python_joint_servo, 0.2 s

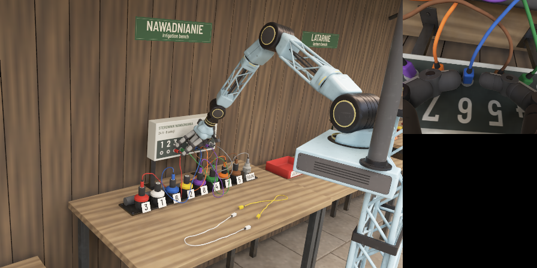R joints 24 59 11 90 -63 5 -41, 885 -242 225, 47 -10 -87, 16 99 -3, 23, tips 0 -24 157, 30 125 156, 0 22 160, -30 125 156. Torso joints 776. Camera -219 1374 868, 53 -80 -28, -82 -57 8
arm.servo_j([0.427, 1.035, 0.185, 1.569, -1.095, 0.091, -0.720])
arm.gripper.move(0.023)
arm.move_thumb(0.000, -0.024, 0.157)
arm.move_index(0.030, 0.125, 0.156)
arm.move_middle(0.000, 0.022, 0.160)
arm.move_ring(-0.030, 0.125, 0.156)
torso.move(0.776)

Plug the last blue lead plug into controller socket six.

arm.servo_j([0.426, 1.037, 0.184, 1.565, -1.090, 0.095, -0.714])
arm.gripper.move(0.036)
arm.move_thumb(0.000, -0.031, 0.158)
arm.move_index(0.030, 0.123, 0.159)
arm.move_middle(0.000, 0.028, 0.160)
arm.move_ring(-0.030, 0.124, 0.156)
